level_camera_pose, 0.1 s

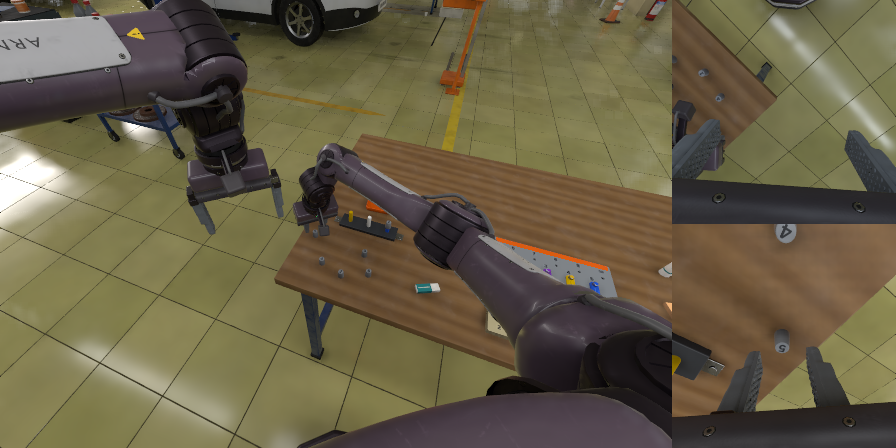R -61 631 549, -8 97 24, -94 0 -34, 38. L -160 374 346, 0 100 0, -94 0 -34, 110. Camera 690, 0 75 66, 100 0 0
R485658387492597524406500466038 L460594336500600500406500466110

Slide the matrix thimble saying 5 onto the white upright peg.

R485660388491596525406500467038
